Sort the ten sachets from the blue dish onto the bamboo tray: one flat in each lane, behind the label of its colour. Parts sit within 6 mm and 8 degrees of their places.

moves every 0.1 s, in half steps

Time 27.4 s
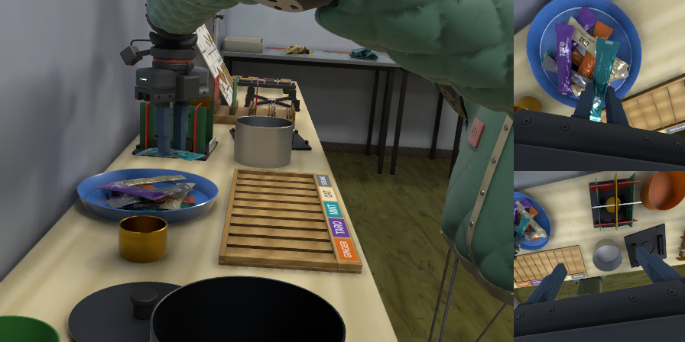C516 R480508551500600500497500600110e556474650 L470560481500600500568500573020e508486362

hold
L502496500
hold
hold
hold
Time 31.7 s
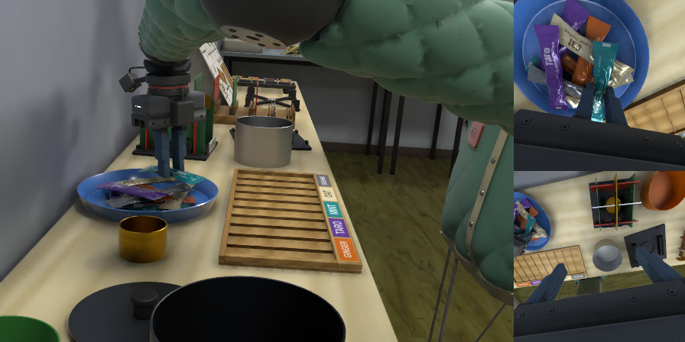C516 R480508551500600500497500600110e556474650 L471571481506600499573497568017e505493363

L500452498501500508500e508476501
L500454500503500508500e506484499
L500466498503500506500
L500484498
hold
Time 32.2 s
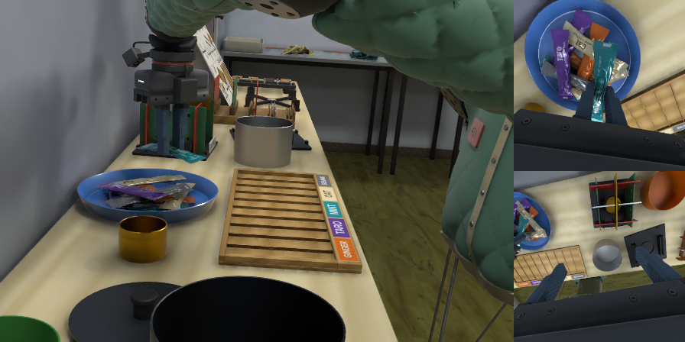C516 R480508551500600500497500600110e556474650 L470562482500600500573500568017e508487362

hold
hold
hold
hold
hold
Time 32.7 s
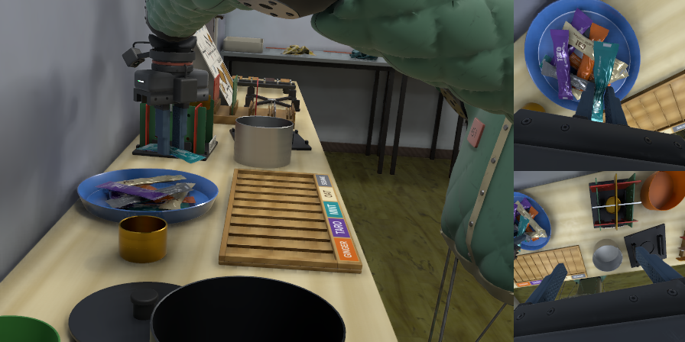C516 R480508551500600500497500600110e556474650 L470562482500600500573500568017e507487362

hold
hold
hold
hold
hold
L519494492
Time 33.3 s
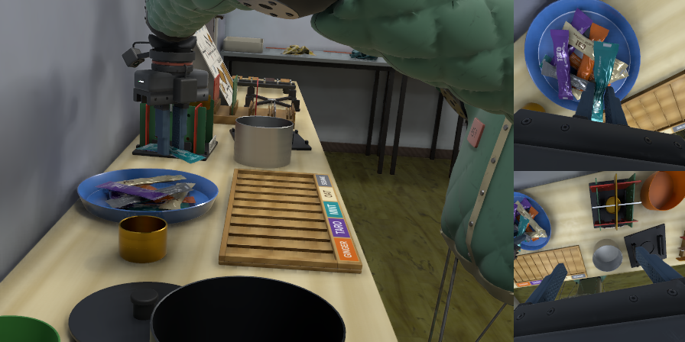C516 R480508551500600500497500600110e556474650 L470562482500600500573500568017e507487362

L541490486500496500500
L561490482500486502500e514490483
L574492479500474502500e520484476
L580494476500468502500e522486474
L582498474500464500500e524486474
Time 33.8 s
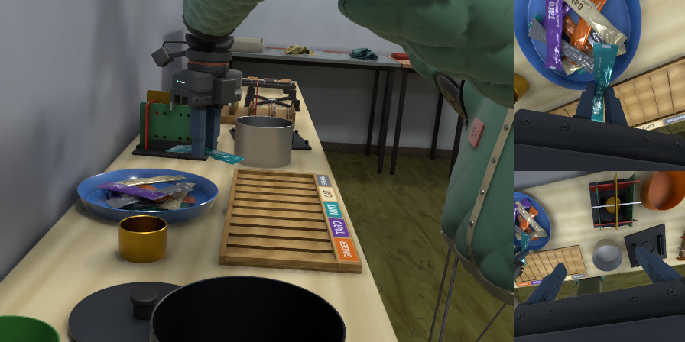C516 R480508551500600500497500600110e556474650 L484560478499600500564501577017e513483355

L582500474502464500500e526484473
L582500474502464502500
L578504476500464502500
L574510479500466500500
L563516482500472500500e509496489
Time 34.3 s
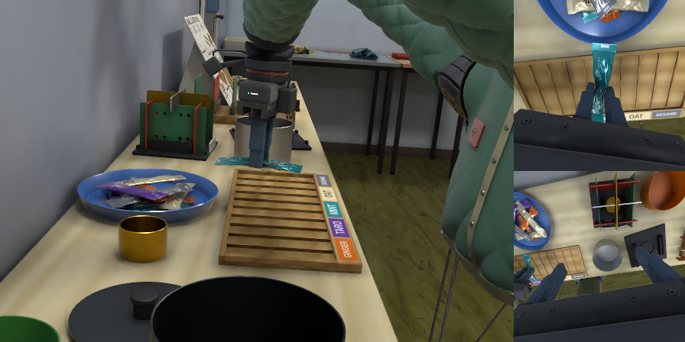C516 R480508551500600500497500600110e556474650 L507562471497600500531501595017e520478349

L551522483500474500500e507496489
L537526486500480500500
L525526492500486500500
L514522495500492500500
L508516497
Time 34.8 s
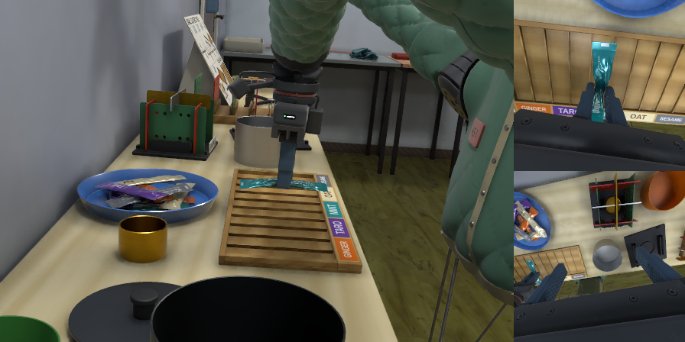C516 R480508551500600500497500600110e556474650 L516569468496600500515501599017e521478348

hold
L502500500
hold
hold
hold
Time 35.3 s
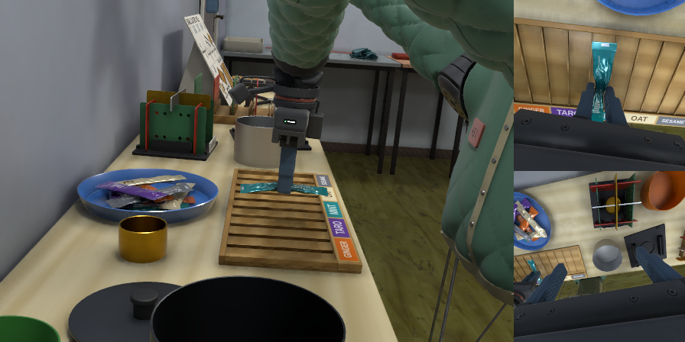C516 R480508551500600500497500600110e556474650 L516570468497600500515501599017e520479348

L496512500500498502500
L492526501
L494532501500500502500
L498528500502500504500e488516505
L500522500
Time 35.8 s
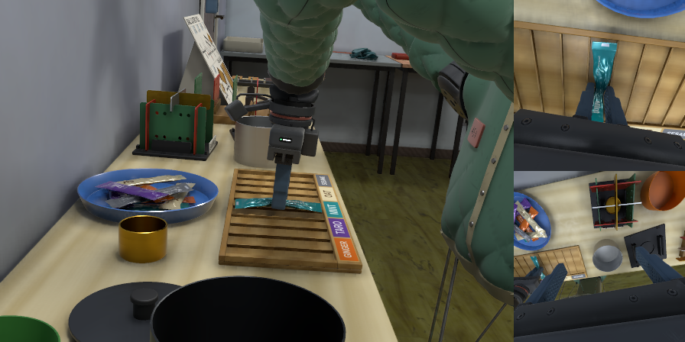C516 R480508551500600500497500600110e556474650 L514577469495600500514500599017e518482349

L502512500500500502500
hold
L502500498
hold
hold
hold
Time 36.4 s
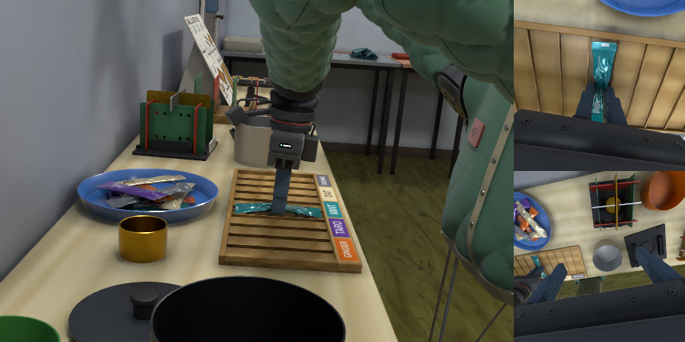C516 R480508551500600500497500600110e556474650 L514579469494600500514501599017e517483350

hold
L502496500500500500512
hold
L502498498
hold
L502494498
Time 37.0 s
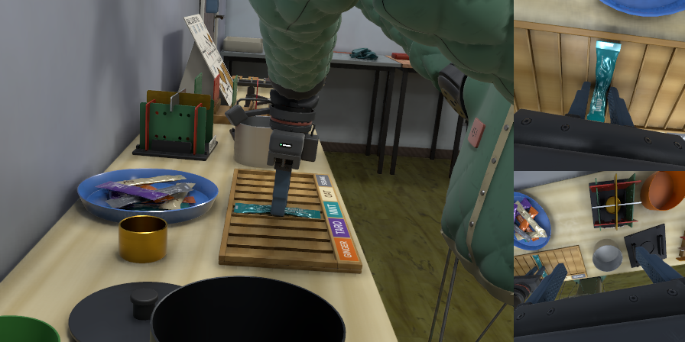C516 R480508551500600500497500600110e556474650 L514579469494600500514501599029e517483350

L502476500
L500454500500502500500
L486432499500510498500e517480490
L468420497499518494500e519480488
L442426500499522494500e509494491
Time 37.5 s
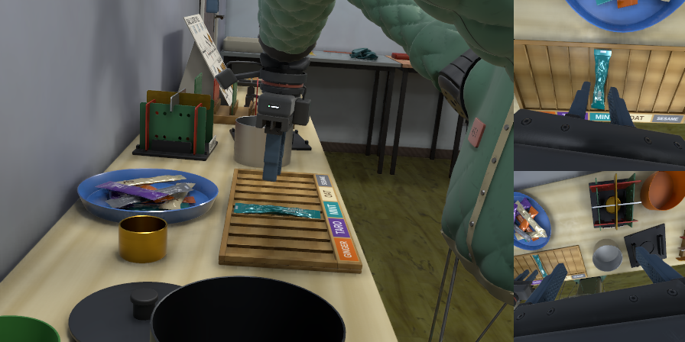C516 R480508551500600500497500600110e556474650 L509563469497600500524500597029e521478347

L418442500499524492500e494510501
L401464499499526492500e481522510
L393480498499528492500e471528517
L393492498499528494500e466532525
L396496500499526494500e465532530
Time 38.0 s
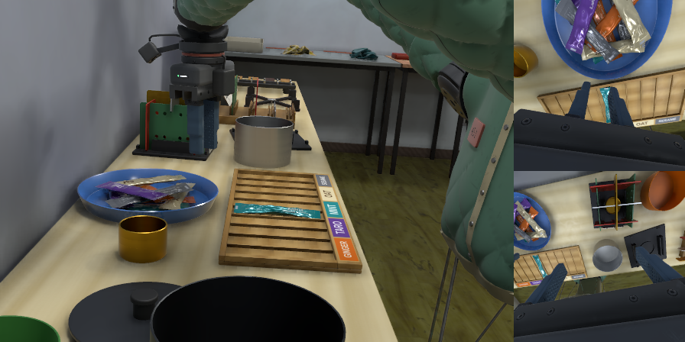C516 R480508551500600500497500600110e556474650 L481557469505600500547498588029e518482350

L401500499499526494500e463532534
L412500500500522496500e465528533
L426504499500516498500e471522531
L450506499500508500500
L476502498
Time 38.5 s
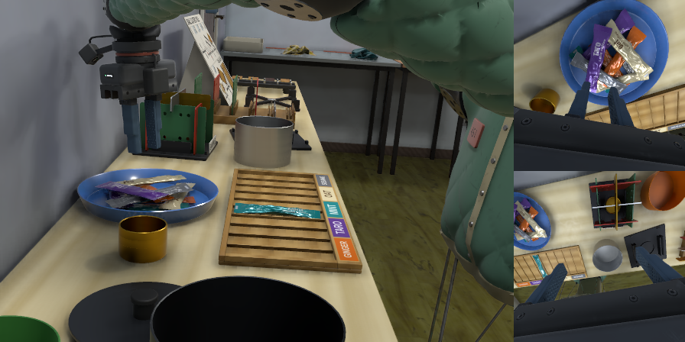C516 R480508551500600500497500600110e556474650 L462558469509600498559496581029e511487356

L494498499
hold
hold
L502498498500502500500
hold
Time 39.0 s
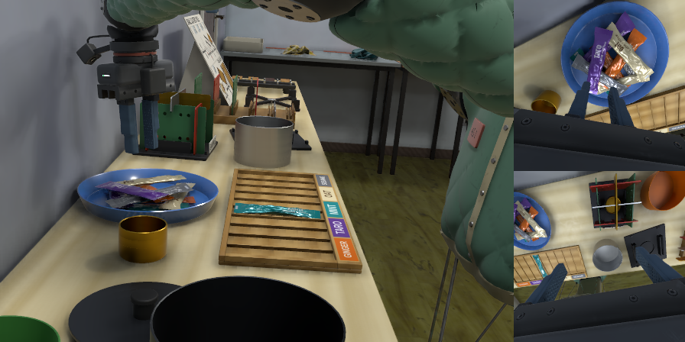C516 R480508551500600500497500600110e556474650 L461558469508600498560497580029e511488357

L496506500500500500511
L486520501
L482536500
L484550500500498500500
L490550499e481530514
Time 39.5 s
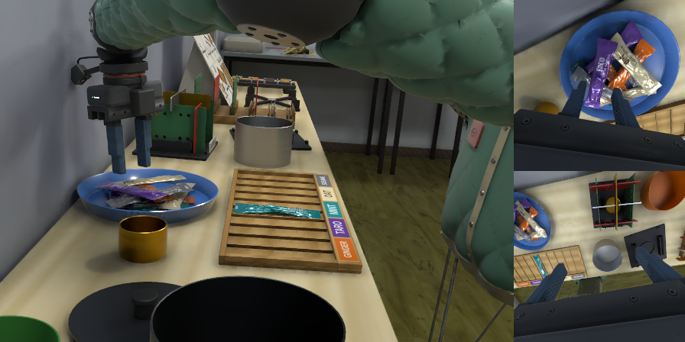C516 R480508551500600500497500600110e556474650 L457566470509600498559497580040e508492358

L498542498e487524509
L504534498e489522507
L506524497
L504512498
hold
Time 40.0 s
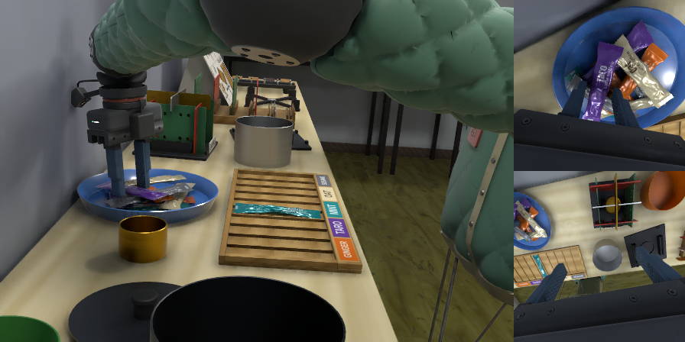C516 R480508551500600500497500600110e556474650 L457575469508600498559497581040e506496359

hold
hold
hold
L502498500500500500478
hold
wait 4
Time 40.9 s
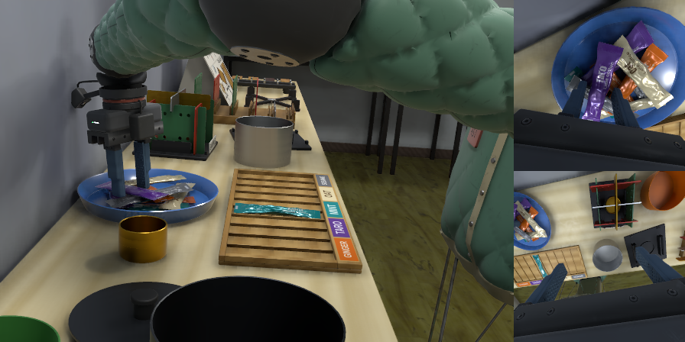C516 R480508551500600500497500600110e556474650 L457575470508600498559497581031e506496359

hold
hold
L502496498
L502486498
L502474498
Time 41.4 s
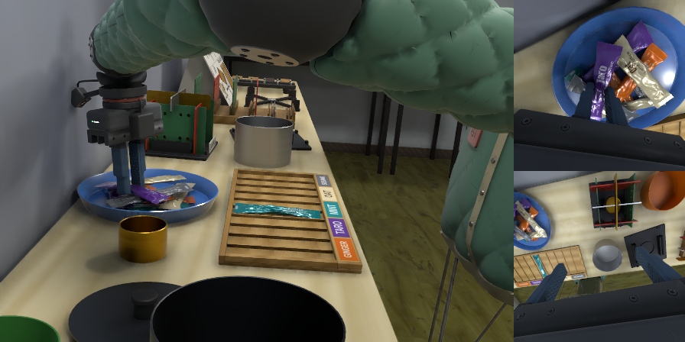C516 R480508551500600500497500600110e556474650 L457574470509600498559497581019e506495359

L502460498503500506500
L500452500503500510500
L500450500503500512500e508480499
L500460500503500510500e506482501
L500476498
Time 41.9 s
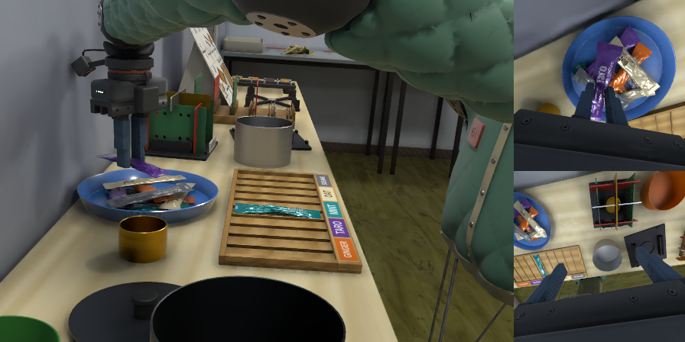C516 R480508551500600500497500600110e556474650 L456563470501600500559499581019e510490357

L500492498500500502500
hold
hold
L519492492
L539486484500498500500
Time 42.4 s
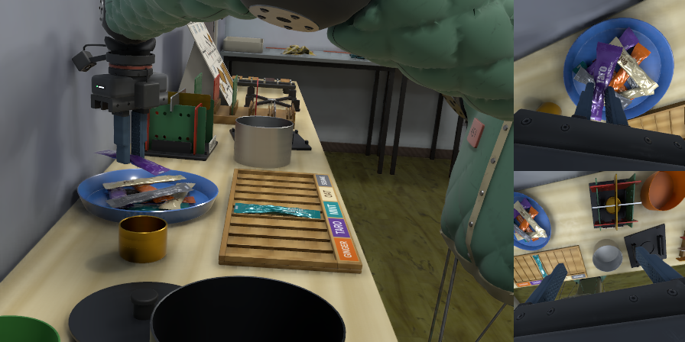C516 R480508551500600500497500600110e556474650 L456563470500600500559500581019e511489356

L564486476500490500500
L585492468500482498500e528492461
L599494462500474498500e536488456
L605496462500470496500e538492454
L605498462500468496500e538496456
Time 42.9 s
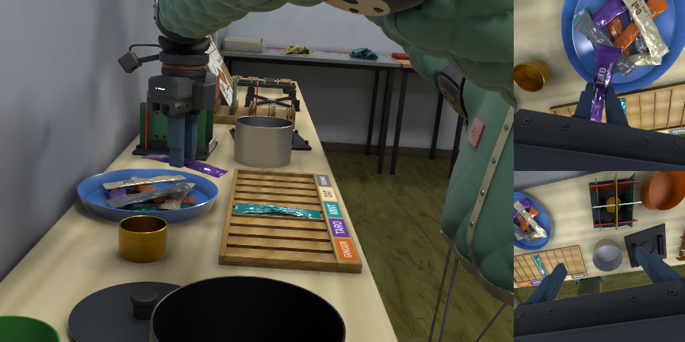C516 R480508551500600500497500600110e556474650 L477561462501600500546500589019e520485344

L605500460500468496500e542494454
L601504462500470496500e538498458
L601512462498472496500e534504461
L587524468498474496500e527510467
L572534473500476496500e520516474
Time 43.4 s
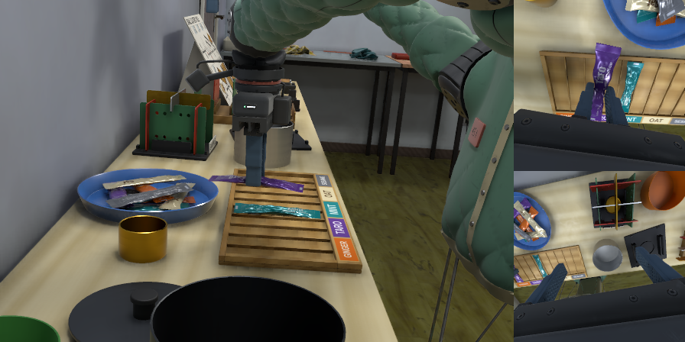C516 R480508551500600500497500600110e556474650 L504563452503600499520500598019e532484331

L550542481500480496500
L535548487500486498500
L518546494
L506538497500498500500
L502528498e487514507
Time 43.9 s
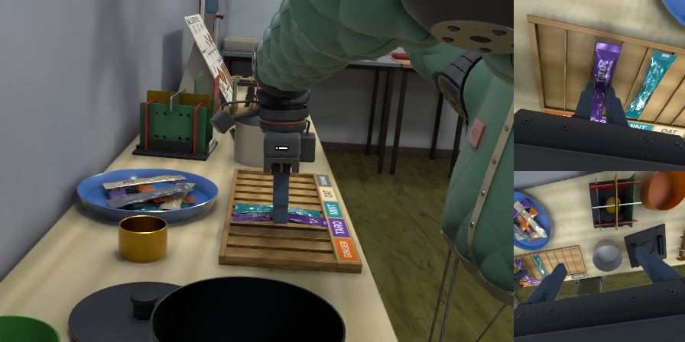C516 R480508551500600500497500600110e556474650 L514576449505600500507500600019e532490329

L502518498
L502506500
hold
hold
hold
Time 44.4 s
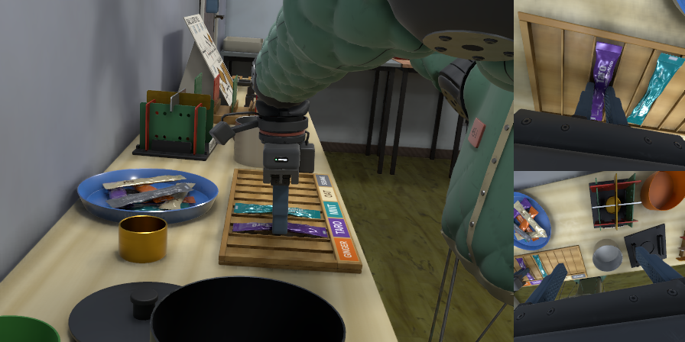C516 R480508551500600500497500600110e556474650 L514579449505600500507500600019e531491329

hold
hold
L502498498500500500510
hold
hold
hold
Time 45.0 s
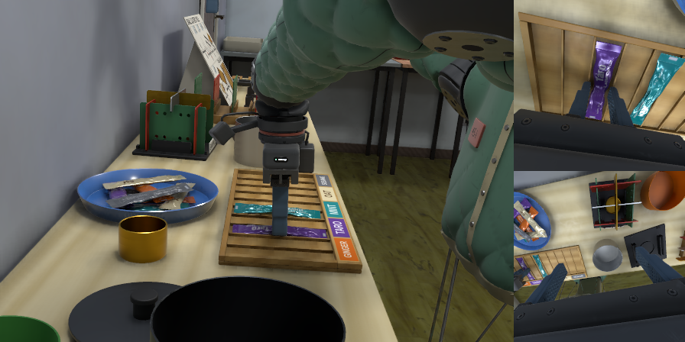C516 R480508551500600500497500600110e556474650 L514579449505600500507500600029e531491329

L502494500
L502476500
L500456500500498500500
L487434509500492500500e507470505
L472424523500486500500e495462527
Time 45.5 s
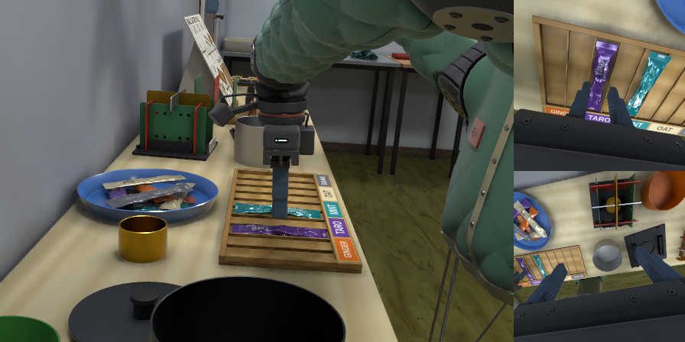C516 R480508551500600500497500600110e556474650 L512571449505600500504500600029e533487329

L448430541500482502500e476462544
L431450555498480502500e458468562
L420470564498478502500e445478574
L416484566498478502500e441488578
L416492566500478502500e443494580
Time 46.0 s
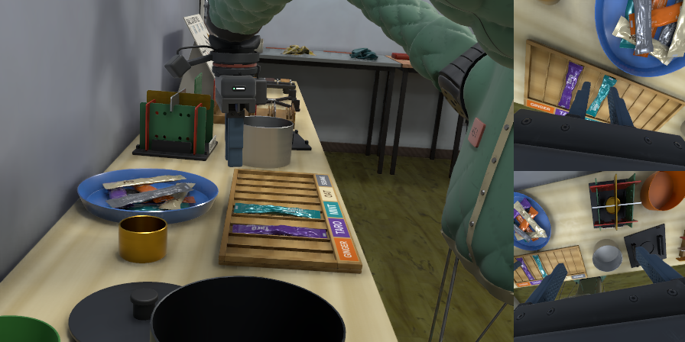C516 R480508551500600500497500600110e556474650 L496559463504600499487501599029e523478346

L418496564500478502500e447498577
L416498564500478502500e446500582
L418500562498478502500e448504581
L421500560498480504500e453508579
L429502555500482504500e459510574
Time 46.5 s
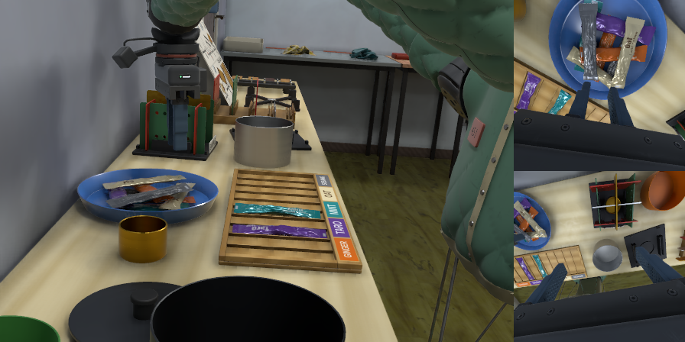C516 R480508551500600500497500600110e556474650 L471559482504600499465502594029e510476367

L444502544500488502500
L463504530500494502500
L481504514
hold
hold
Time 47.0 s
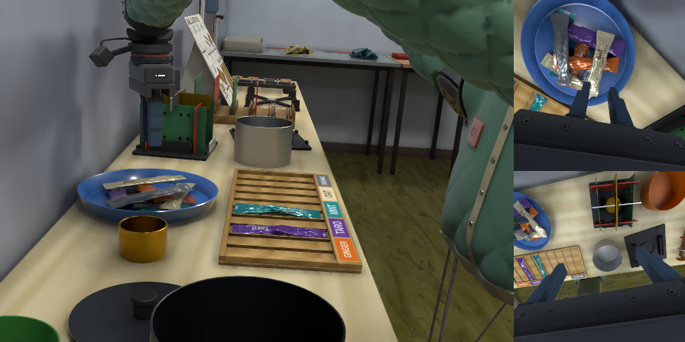C516 R480508551500600500497500600110e556473650 L461560490503600499460502591029e506477375

hold
L495512492500500498512
L489530485500502496500
L488544483499504494500
L492550485499504494500e483534508
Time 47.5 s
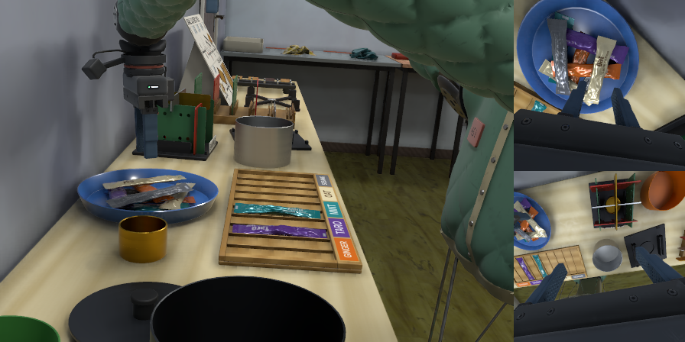C516 R480508551500600500497500600110e556474650 L459566488505600498461504592041e504482375

L499546490e485530509
L504538496
L506526497500500500500
L504518498
L504508498
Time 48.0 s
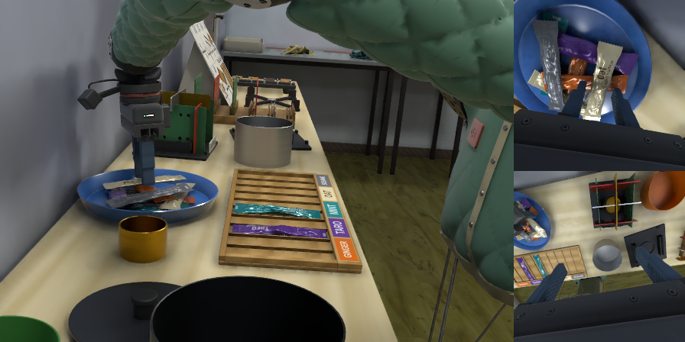C516 R480508551500600500497500600110e556474650 L459575487507600498462504592041e502486375

hold
hold
hold
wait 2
L500496500
hold
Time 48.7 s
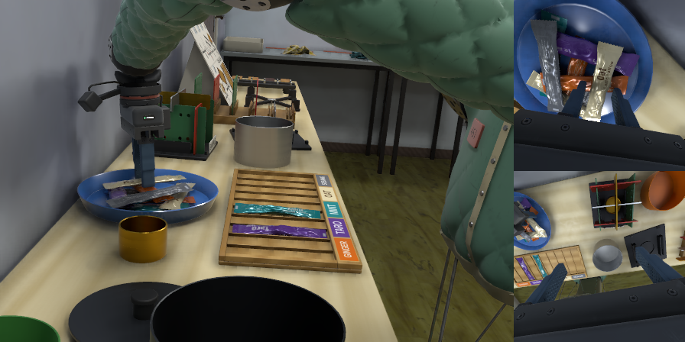C516 R480508551500600500497500600110e556474650 L459576487507600498462504592041e502487375

hold
hold
L504496498500500500478
hold
hold
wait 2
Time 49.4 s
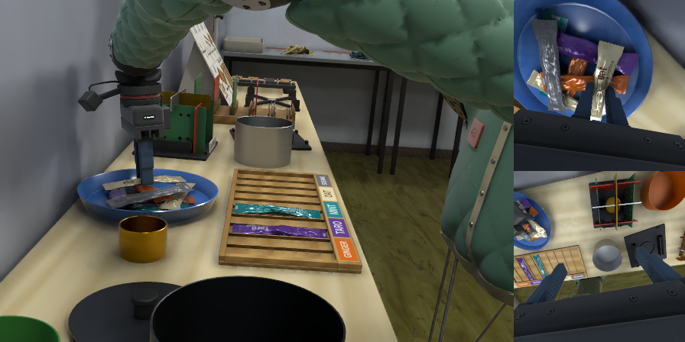C516 R480508551500600500497500600110e556474650 L459576487507600498462505592019e502486375

hold
L502492498
L502482498
L500468498500500502500
L500454500503500506500
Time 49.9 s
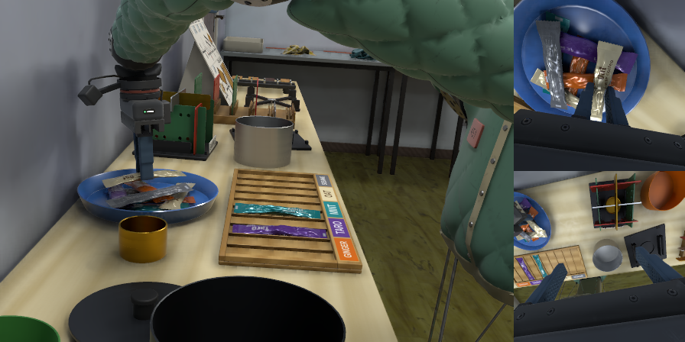C516 R480508551500600500497500600110e556474650 L459573486507600498462504592019e503485375

L500450500503500510500e508478501
L500454500503500510500e510476499
L500466498503500506500e504490502
Le498502502
L502496498500500502500
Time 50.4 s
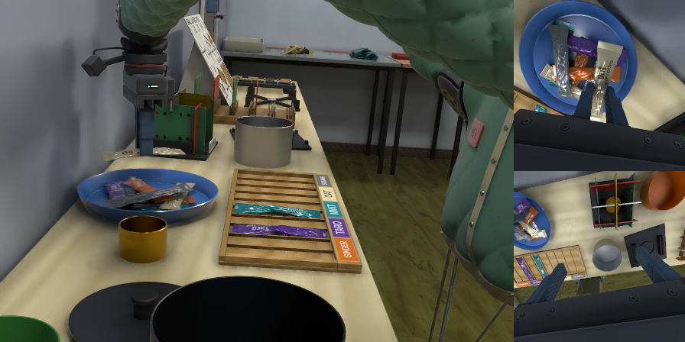C516 R480508551500600500497500600110e556474650 L459564487501600500462500592019e506479373

L502498500
hold
hold
hold
hold
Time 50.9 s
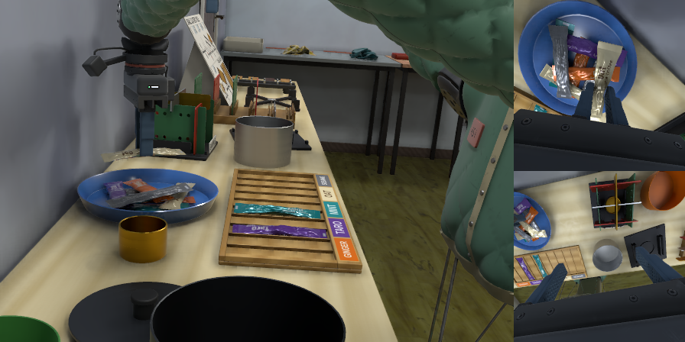C516 R480508551500600500497500600110e556474650 L459564487500600500462500592019e506479373

L512486501
L528478503
L557480509500508500500
L582490512500516500500
L598496517500520502500e504492502
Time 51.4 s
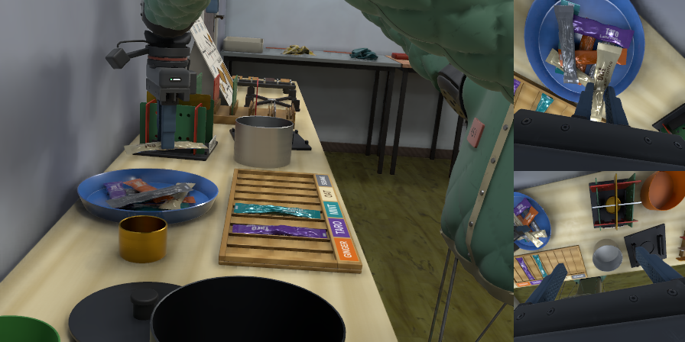C516 R480508551500600500497500600110e556474650 L470561489500600500467500594019e508476372

L606496518500522502500e505486506
L606496518500522502500e501490510
L608498518500524502500e499492510
L604506518500524500500e494496519
L596514517500522500500e490500523
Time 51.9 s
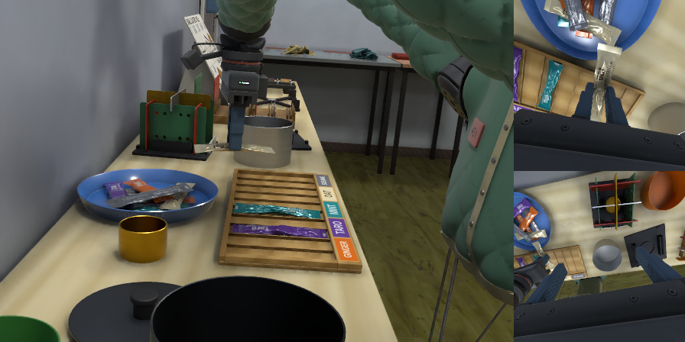C516 R480508551500600500497500600110e556474650 L495561493497600500486500599019e510471373

L588524516500520502500e486506525
L569532511500516502500e482514526
L551542507500514500500e480520524
L530546503500510500500
L516544500
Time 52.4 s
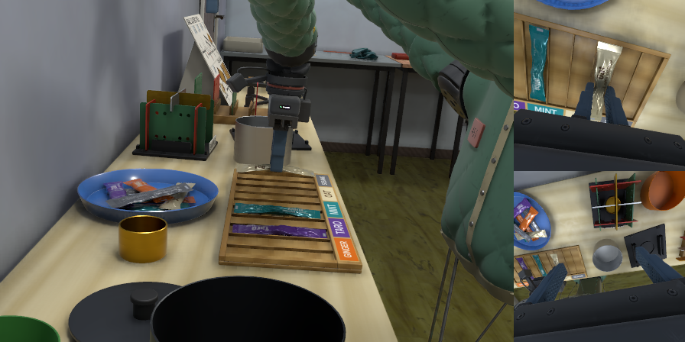C516 R480508551500600500497500600110e556474649 L514571497496600500503500600019e506473379

L508538499500502500500
L502526498
L502516498
L502506498
hold
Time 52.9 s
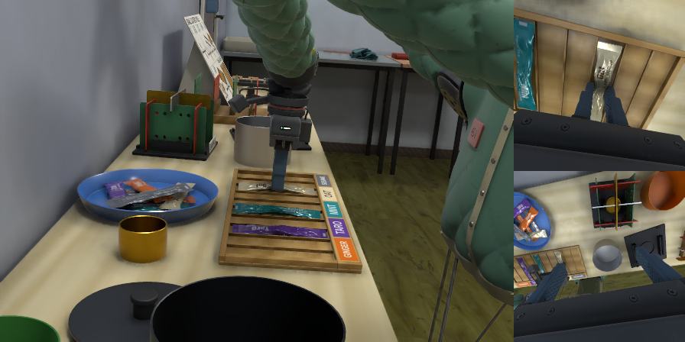C516 R480508551500600500497500600110e556474649 L515579497496600500504500600019e504477381

hold
hold
hold
hold
hold
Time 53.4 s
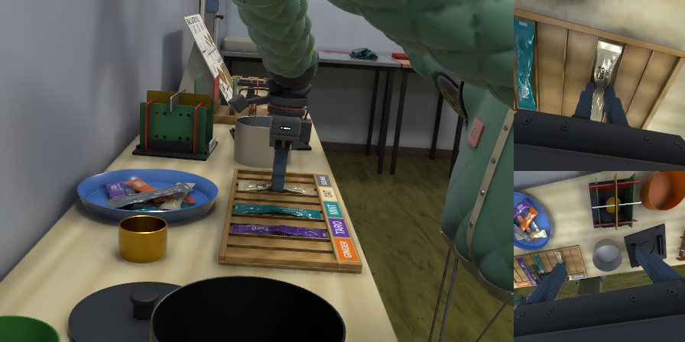C516 R480508551500600500497500600110e556474649 L515579497496600500504500600019e504477381

hold
hold
hold
hold
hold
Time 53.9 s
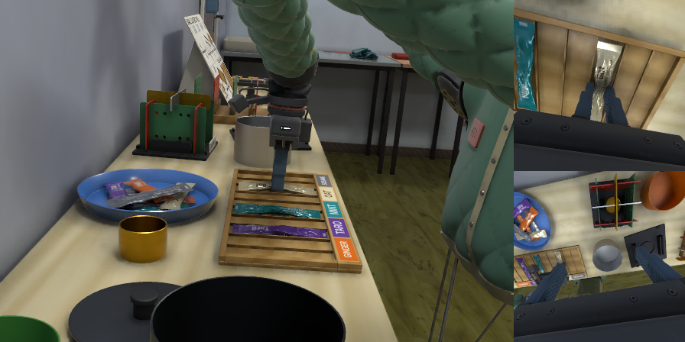C516 R480508551500600500497500600110e556474649 L515578497496600500504500600019e504477381

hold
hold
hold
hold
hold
